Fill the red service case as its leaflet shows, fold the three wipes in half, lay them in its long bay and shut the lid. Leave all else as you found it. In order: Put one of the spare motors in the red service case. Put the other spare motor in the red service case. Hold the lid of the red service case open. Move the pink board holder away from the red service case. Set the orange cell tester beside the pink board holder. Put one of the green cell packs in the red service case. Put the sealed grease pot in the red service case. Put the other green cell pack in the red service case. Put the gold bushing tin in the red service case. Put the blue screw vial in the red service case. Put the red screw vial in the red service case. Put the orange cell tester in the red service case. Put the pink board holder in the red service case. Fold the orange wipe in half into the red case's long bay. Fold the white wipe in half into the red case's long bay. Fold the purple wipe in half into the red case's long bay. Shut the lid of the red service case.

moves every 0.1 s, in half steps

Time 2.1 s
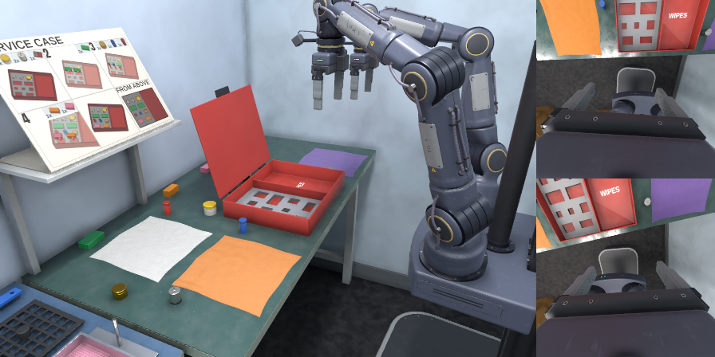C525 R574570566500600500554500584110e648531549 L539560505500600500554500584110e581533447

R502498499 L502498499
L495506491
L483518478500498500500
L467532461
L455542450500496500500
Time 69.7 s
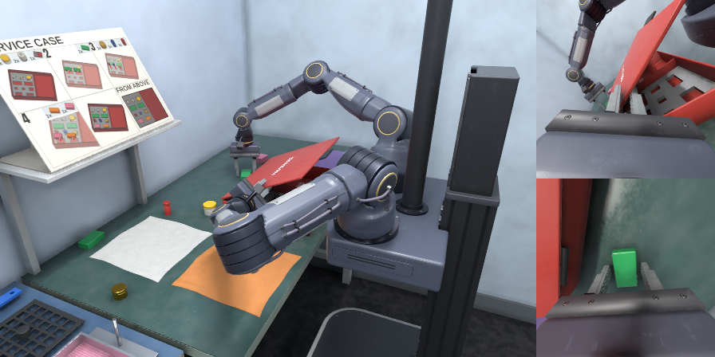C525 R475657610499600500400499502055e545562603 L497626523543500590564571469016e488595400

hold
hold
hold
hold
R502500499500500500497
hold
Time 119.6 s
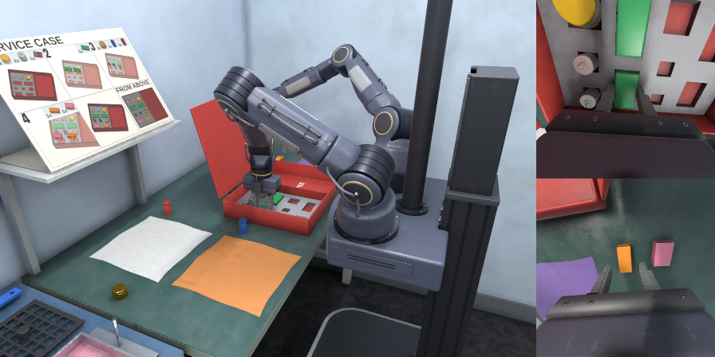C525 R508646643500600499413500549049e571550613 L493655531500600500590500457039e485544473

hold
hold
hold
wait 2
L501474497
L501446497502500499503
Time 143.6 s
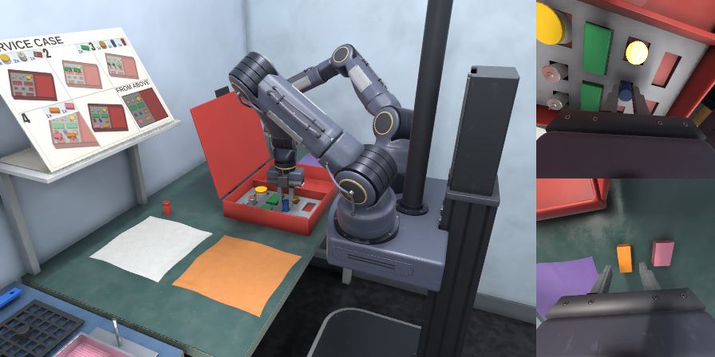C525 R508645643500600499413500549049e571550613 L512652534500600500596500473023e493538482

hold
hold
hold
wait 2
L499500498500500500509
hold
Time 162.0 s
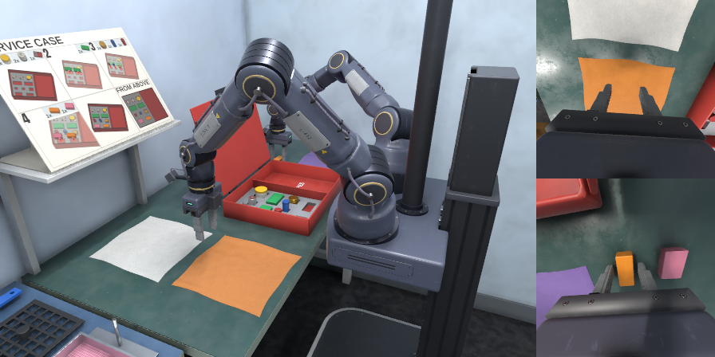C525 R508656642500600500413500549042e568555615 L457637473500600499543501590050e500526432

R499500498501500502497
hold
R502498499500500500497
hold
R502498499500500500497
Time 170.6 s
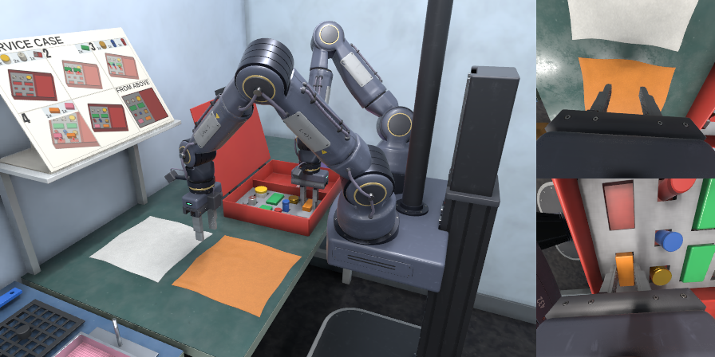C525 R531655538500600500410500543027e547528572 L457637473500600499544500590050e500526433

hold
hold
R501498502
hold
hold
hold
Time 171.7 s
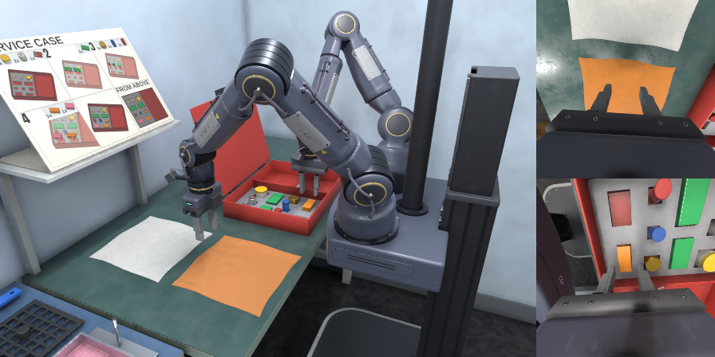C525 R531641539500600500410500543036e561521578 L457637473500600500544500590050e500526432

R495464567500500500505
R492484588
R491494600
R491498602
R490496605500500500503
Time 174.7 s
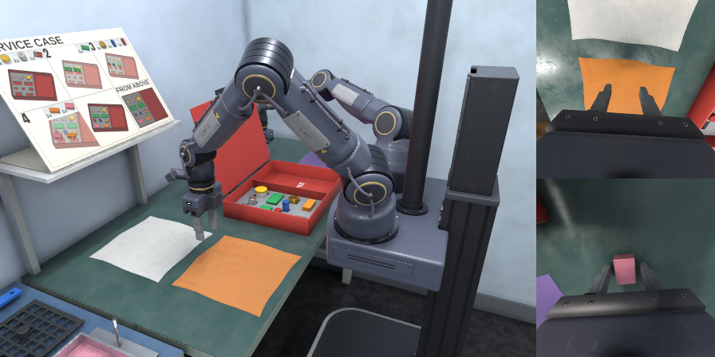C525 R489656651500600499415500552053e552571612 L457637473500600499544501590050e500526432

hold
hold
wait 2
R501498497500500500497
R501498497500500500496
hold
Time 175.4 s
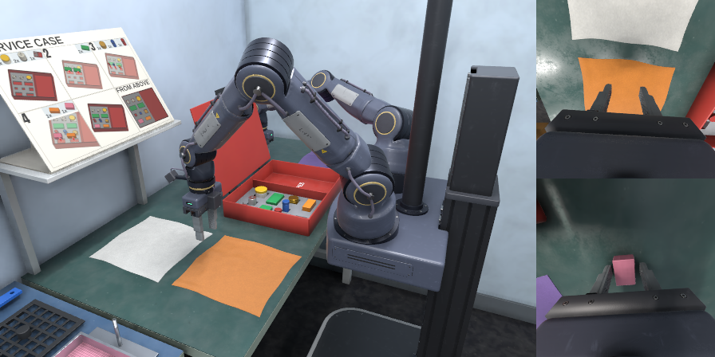C525 R489657651500600500415500552049e552571612 L457637473500600499544501590050e500526432

R502498499500500500497
hold
R502498499500500500497
hold
R502498499500500500497
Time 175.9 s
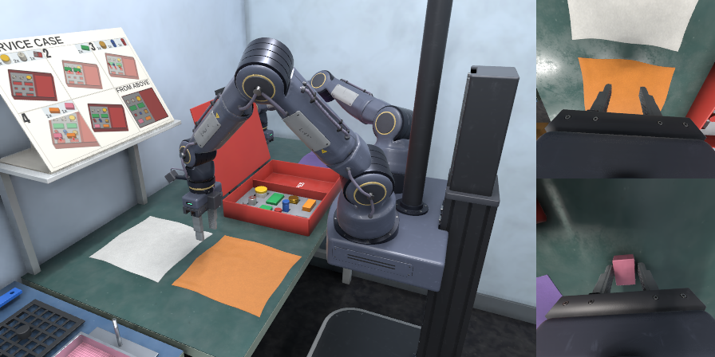C525 R489657651500600499415500552041e552571612 L457637473500600499544501590050e500526432

hold
R502498499500500500497
hold
R501498497501500502497
hold
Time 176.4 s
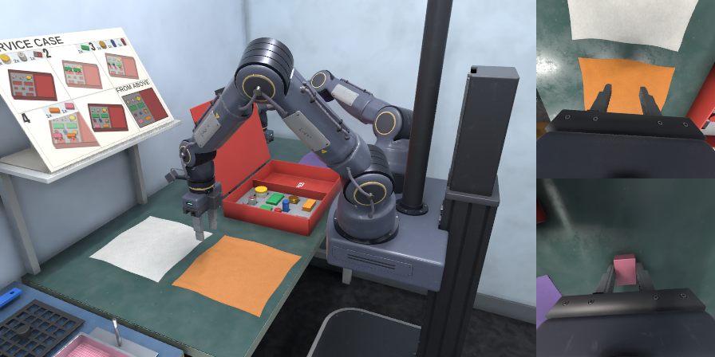C525 R489657651499600500415500552036e552571612 L457637473500600499544501590050e500526432

R502498499500500500497
hold
hold
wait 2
R505474497
R510450493
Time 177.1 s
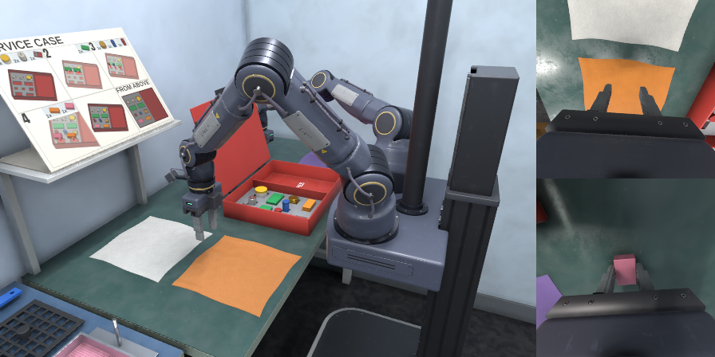C525 R489656651500600499415500552035e552570612 L457637473500600499544501590050e500526432

R518428487
R528426475
R544440459
R559460443
R569474431e565426491
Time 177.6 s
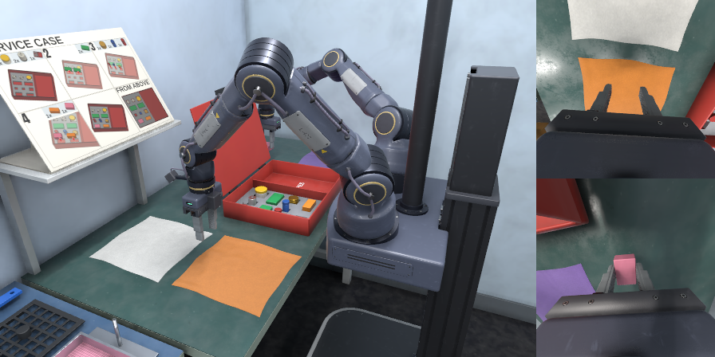C525 R498640643500600500414500552035e564550610 L457637473500600499544501590050e500526432

R570480429
R571480426
R573478425
R570480424
R560484422
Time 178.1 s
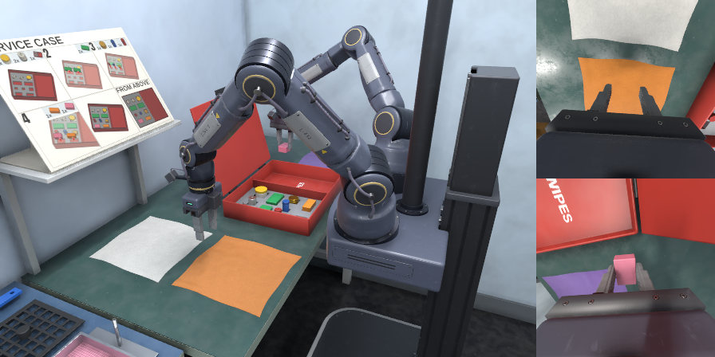C525 R517635624499600500415499552035e579533604 L457637473500600499544501590050e500526432

R541490416499498498500
R524494406
R509496403500498500500
R503498401500496500500
R500500398
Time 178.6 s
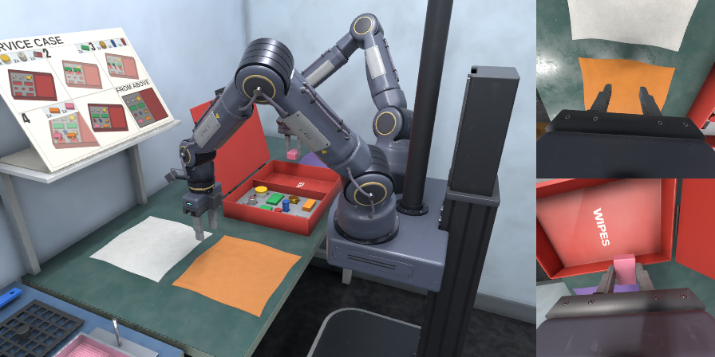C525 R522634599500600500413500550035e582524596 L457637473500600499544501590050e500526433

R499500401
R500498398498498501500
R500498400500496500500
R500500398500496500500
R500500400e465500483
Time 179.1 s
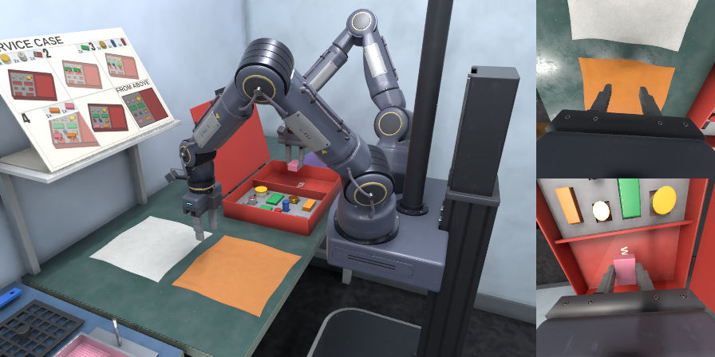C525 R522634573500600501412499548035e576521589 L457637473500600499544501590050e500526433

R500500400497498499500e463502482
R502500399497496499500
R501500397500496500500
R500500400
R500500398500498500500
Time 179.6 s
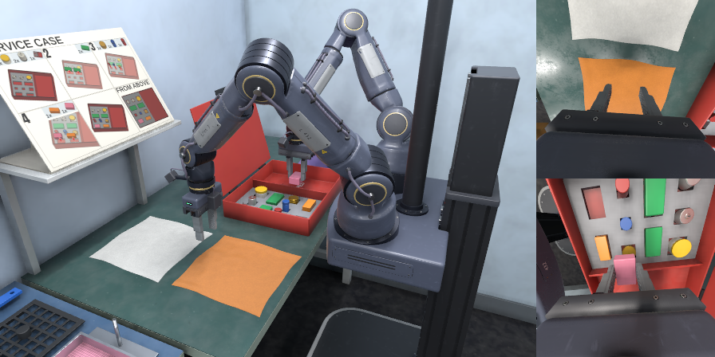C525 R522634546500600501411500546035e565520581 L457637473500600499544501590050e500526433

R500500398498496501500
R500500398498496501500
R500504404
R501520420500498500500
R501536442
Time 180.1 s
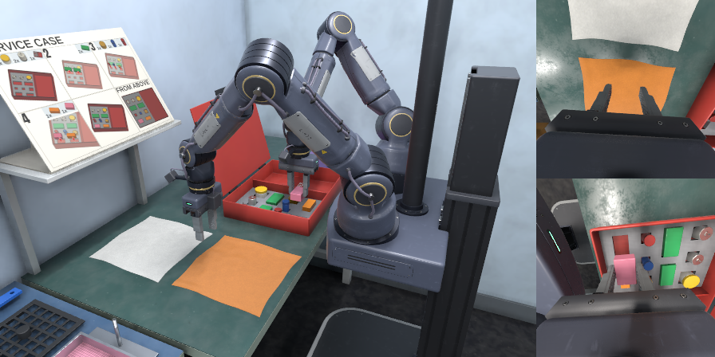C525 R521636521500600501410500544035e551522567 L457637473500600499544501590050e500526433

R500544469
R503546488
R502540499
R504534503
R503526501
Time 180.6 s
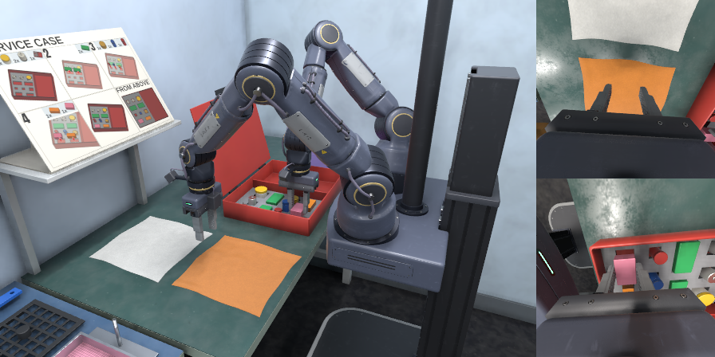C525 R521647517500600500410500543035e542527560 L457637473500600500544500590050e500526433

R503520501
R503512501
hold
hold
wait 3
R500502500
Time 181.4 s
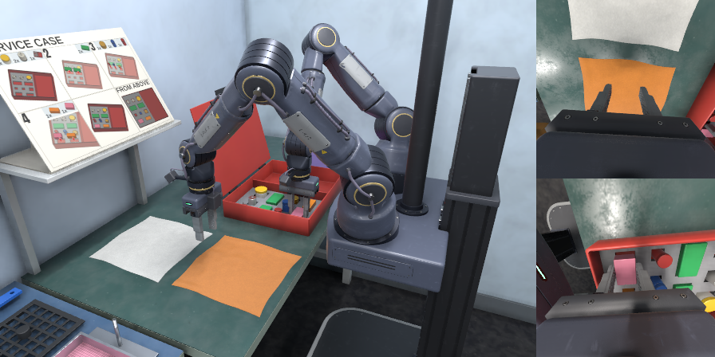C525 R521650517500600500410500543035e540529559 L457637473500600500544500590050e500526433

R498506501498498501500
R500506500
R501506502
R503506501
R502506499
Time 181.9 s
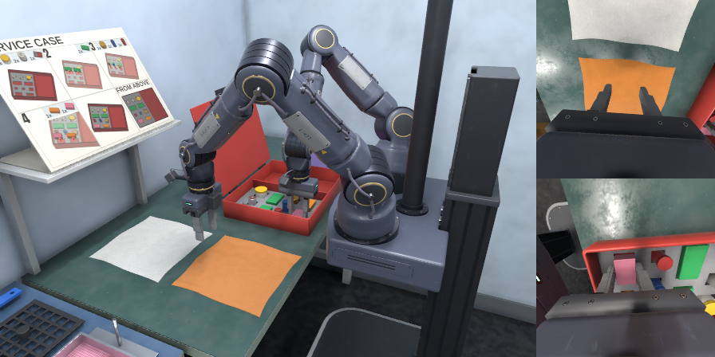C525 R521652517500600500410500543035e539530559 L457637473500600500544500590050e500526433

R502506499
R503508501e493510503
R503508501
R503506501
R502506499
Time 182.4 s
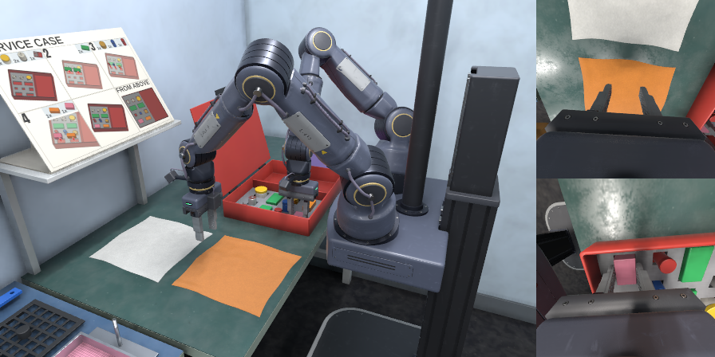C525 R521654517500600500410500543035e537531558 L457637473500600500544500590050e500526432

R502506499
R501508502
R501508502
R503498501
hold
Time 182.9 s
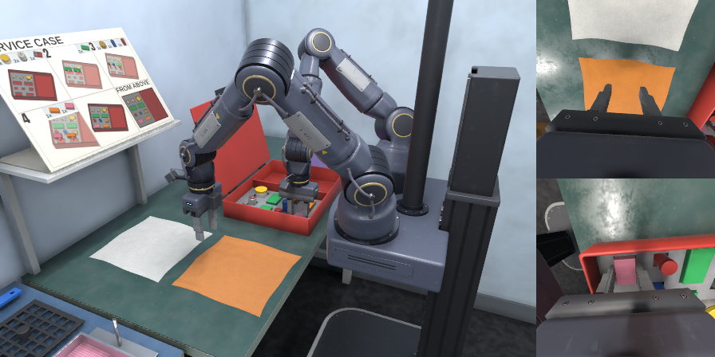C525 R521655516500600500410500543035e537532558 L457637473500600500544500590050e500527433

hold
R503500501
hold
hold
R501500502500500500508
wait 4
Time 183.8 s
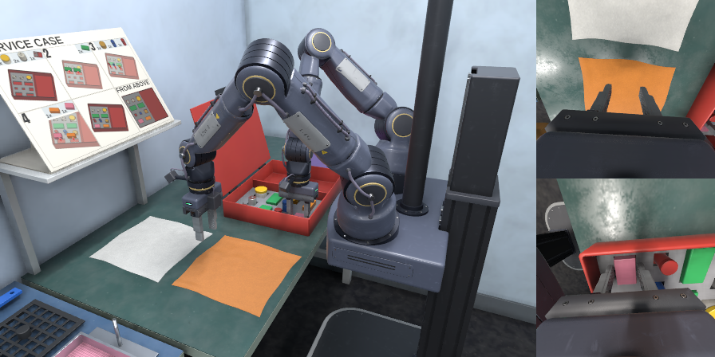C525 R521655517500600500409500543043e537532558 L457637473500600500544500590050e500526432

hold
hold
hold
R503484501 L505500493500490500500
R503468501 L507502483500482500500
R503454501 L509502473500472500500
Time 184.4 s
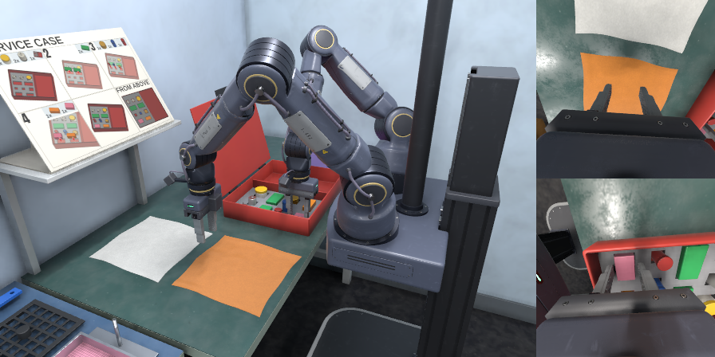C525 R521651517500600500410500543043e539530559 L458638470500600500536500593050e500526432

R503448501500500500503 L511504468500466500500
R501446497 L513506467500464500500
R497450493 L513506467500466500500
R487462486 L512504465501464502500
R477474480500502500500 L514506464500464500500
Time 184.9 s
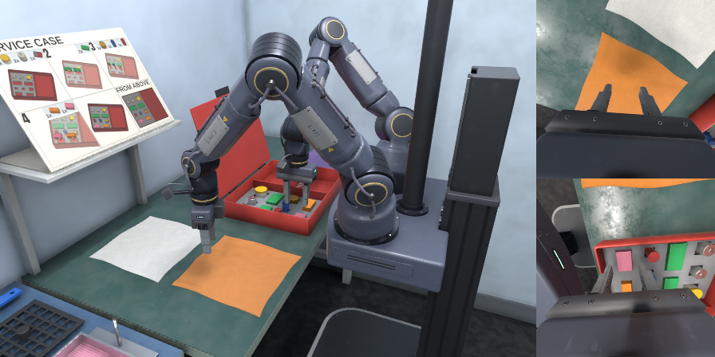C525 R519639515500600500410500543046e546525563 L461640461500600500503500600050e504524430

R470486470 L513506467500464500500
R463494465 L513506467500464500500
R462500463500502500500 L512506465500464500500
R459500462500502500503 L512506465500464500500
R459500462 L512506465498464501500
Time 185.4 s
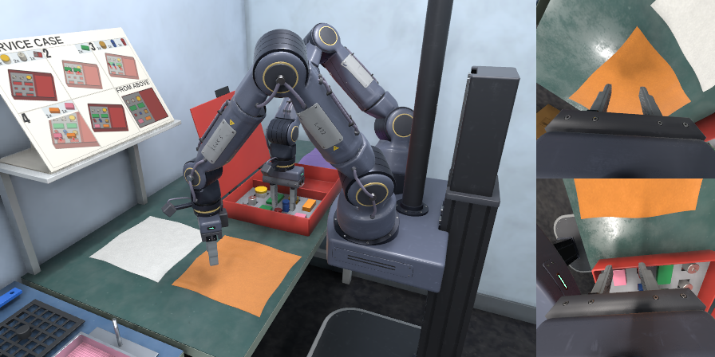C525 R508638505500600500410500544046e540529558 L463642452500600500470500595050e507522429

R461498461 L513504467498464501500
R461498461 L512506470500464500500
R459500462500502500500 L512508470500464500500
R459500462 L510512475500466500500
R460500464 L507514479500466500500
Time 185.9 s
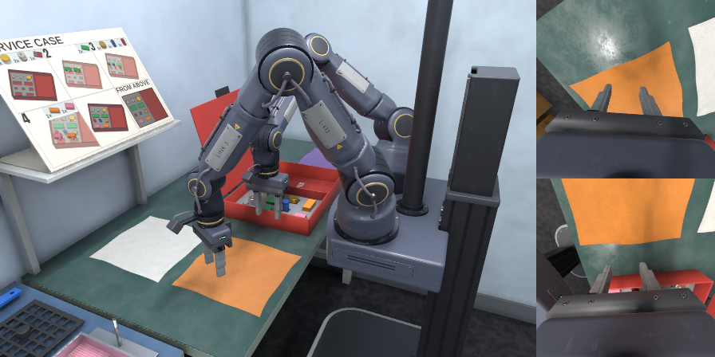C525 R497638495501600500411501545049e533535550 L466645444500600500441500581050e508522428

R463504465499502503500 L507518483500464500500
R469512468 L506524486500464500500
R477524476 L505530493500464500500e479516501
R483534484 L503532496500464500500e473518504
R490544489e477536484 L502528499498472501500e477516507
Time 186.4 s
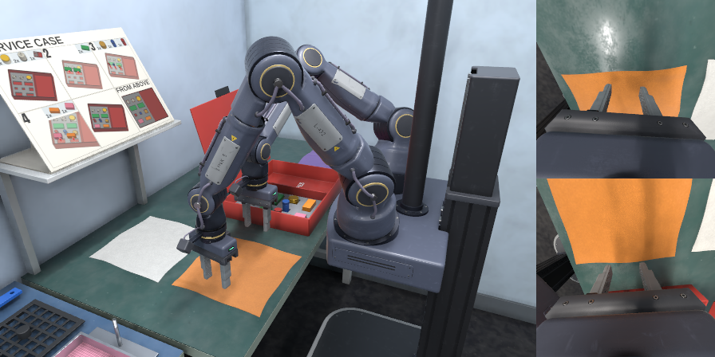C525 R490644488500600500411500546049e528542543 L467652441501600500418500557050e504525429

R498550492 L503520501498480501500e482512509
R499552494 L503516501501484502500e486510507
R500546496 L503512501501486502500e487506506
R500534496 L503508501500490500500
R501522497 L503506501500492500500
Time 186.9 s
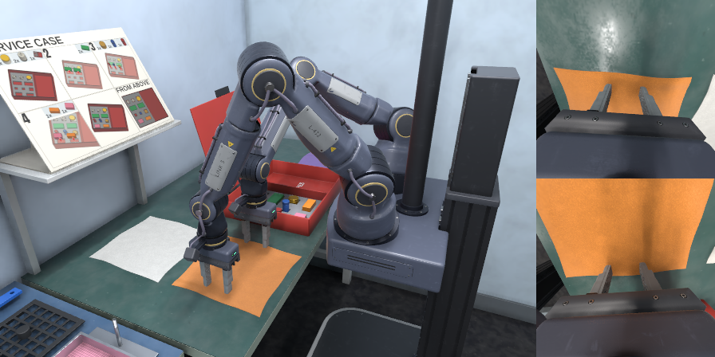C525 R489656486500600500411500546049e523549539 L467656441500600500411500547050e500527430

R502510499
hold
R503498501
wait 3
L501498502
L502496504
hold
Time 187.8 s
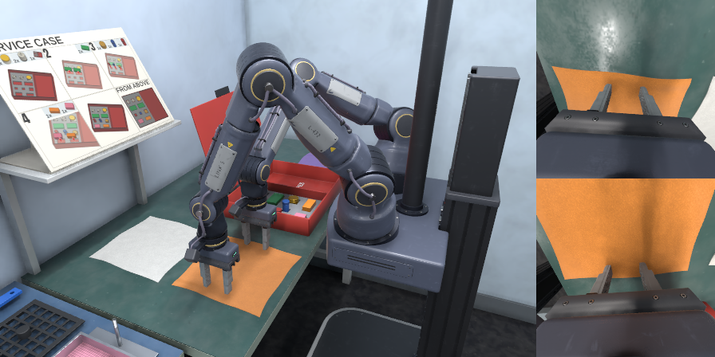C525 R489657486500600500411500546049e523550539 L467656442500600500411500545050e500527431

hold
hold
R503502501 L503502501
R503510501 L503510501
R503514501 L503516501
R500514500 L500516500
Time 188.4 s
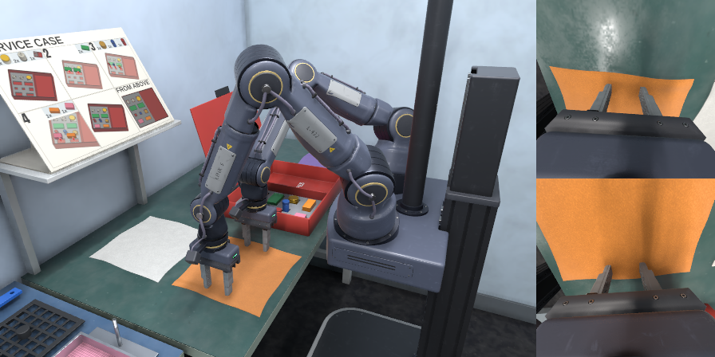C525 R489658486500600500411500546049e522551538 L467658442500600500411500545050e498528431

R500510500 L500510500
R503508501 L503506501
L503506501
R503506501
R503504501
L503504501
R503504501500500500495 L503504501500500500495
L503502501
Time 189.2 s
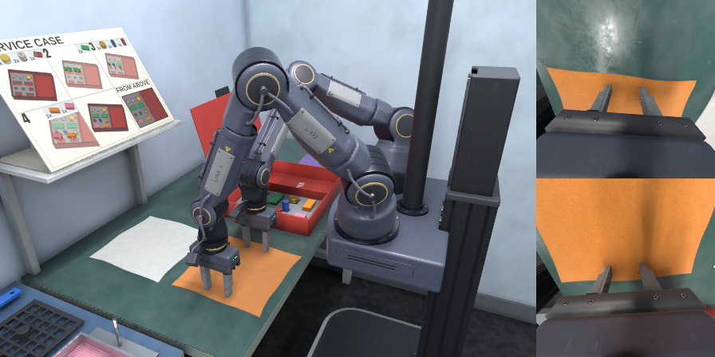C525 R489659486500600500411500546049e522552538 L467659442500600500411500546050e497529431

R503502501 L503502501500500500495
hold
hold
R503504501 L503504501
R503504501500500500494 L503504501500500500493
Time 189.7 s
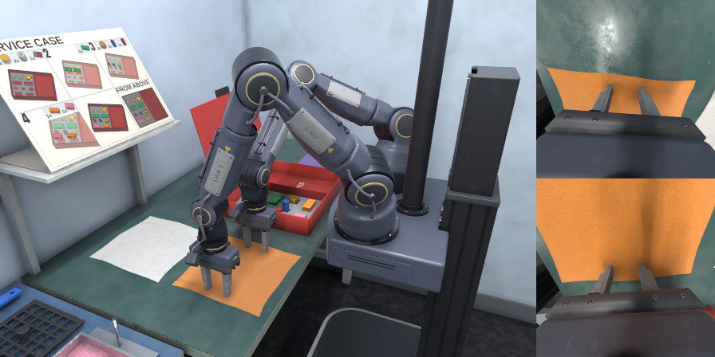C525 R489659486500600500411500546040e522552538 L467659442500600500411500546040e497529432

hold
L503502501
hold
R501502502500500500494 L503504501500500500494
hold
R503504501
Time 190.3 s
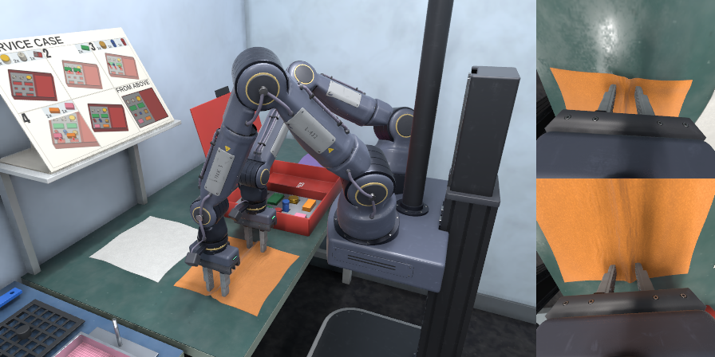C525 R489659486500600500411500546034e522552538 L466659442500600500411500546034e497529432

hold
R503504501500500500494 L503502501500500500494
hold
L504504500
hold
R503504501500500500494 L503504501502500499494
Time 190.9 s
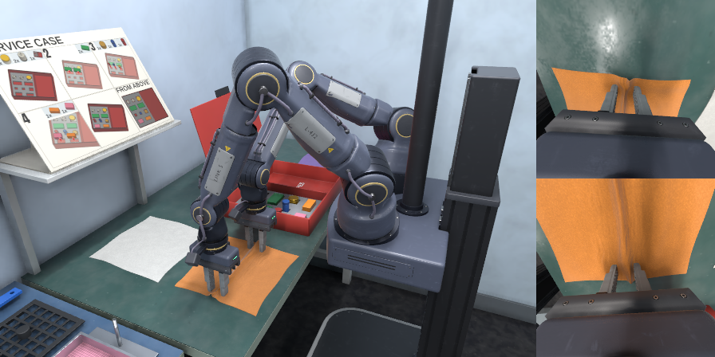C525 R489659486500600500411500546023e522552538 L467659442500600500411500546023e497529432

hold
hold
L503502501
R503504501498500501494 L503502501500500500494
L503504501
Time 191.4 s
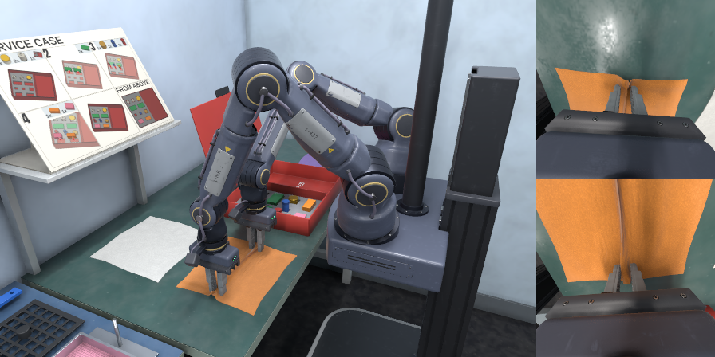C525 R489659486500600500411500546017e522552538 L466659442500600500411500546018e497529431

R504502503
hold
R504504503500500500494 L503504501500500500493
hold
L504502500
hold
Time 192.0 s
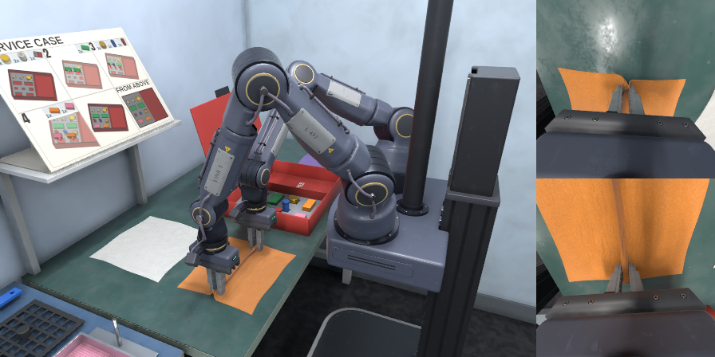C525 R489659486500600500411500546012e522551538 L466659442500600500411500546011e497529431

R503504501502500499496 L503504501500500500497
hold
hold
hold
R504504503498500501495 L504504500500500500495
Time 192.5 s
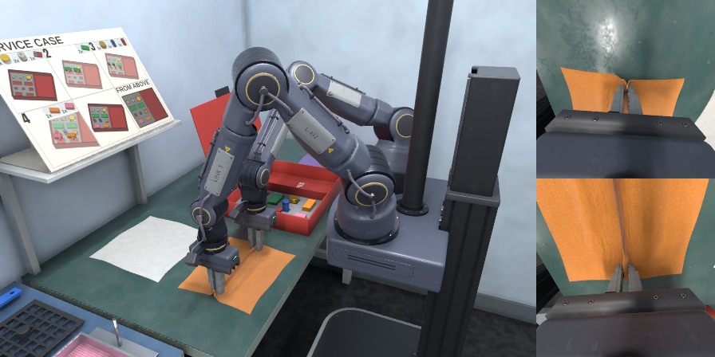C525 R489659486500600500411500546008e522552537 L466659442500600500411500546003e497529431

R504504503498500501495
R504506503500500500500
hold
R504504503
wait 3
R504494503 L504492498
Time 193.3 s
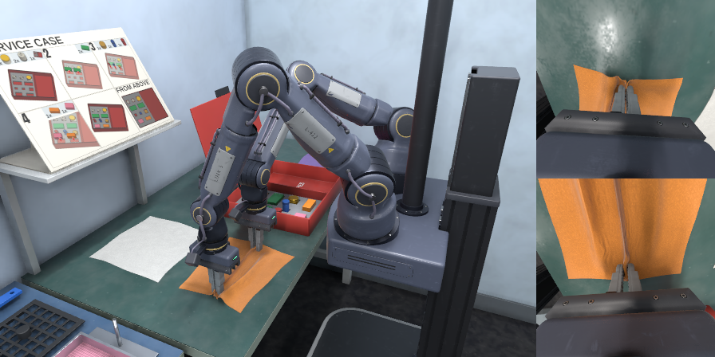C525 R489659486500600500411500546008e522552538 L467659442500600500411500546003e497529431

R504482503 L503478496
R505466502 L503464496499502498500
R505456502 L502456499
R505448502500502500500 L500450500500502500500
R504446500 L498444501
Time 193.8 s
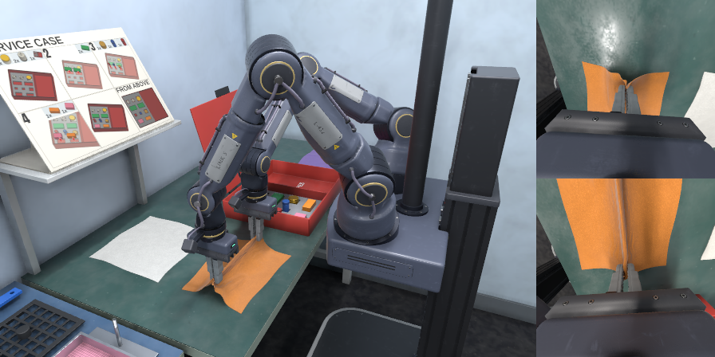C525 R489649486500600500412500547008e525546540 L466649441501600500412500547003e504524430

R504442500502502499500 L500442500498502501500
R504444500502504499500 L499442503498504501500
R504442500 L499440503
R505444502500502500500 L500442500500502500500
R503442501500502500500 L500442500500502500500
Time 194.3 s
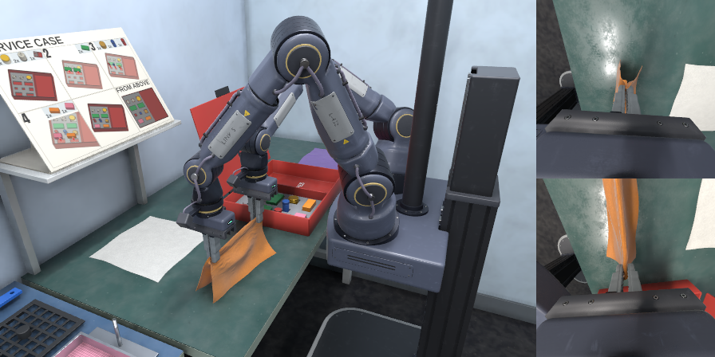C525 R490634486500600500413500549008e530539542 L466634442500600500413500549003e515517429

R504444500 L499444503500502500500
R504442500500502500500 L499442503500504500500
R504442500500504500500 L499442503
R504448500 L500448500
R504454500500502500500 L500452500498502501500
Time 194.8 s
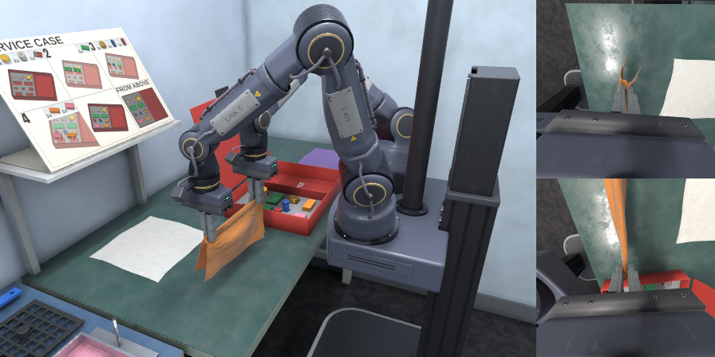C525 R491620485500600500414500551008e534532543 L465620442500600500414500550003e525513428

R503464501 L500464500
R503472501 L501472502500502500500
R503486501
hold
hold
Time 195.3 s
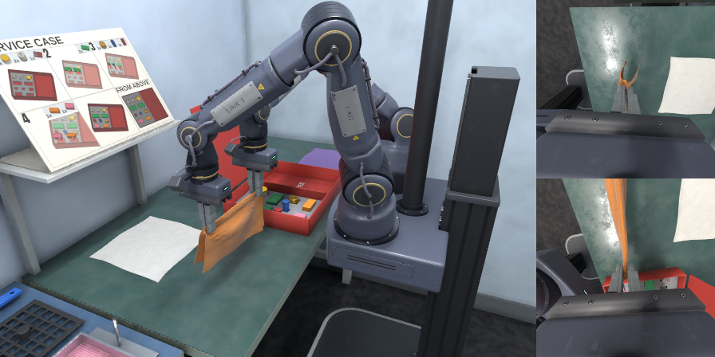C525 R491616485500600500414500551008e536531544 L465615442501600500414500552003e528512428

hold
hold
hold
hold
hold
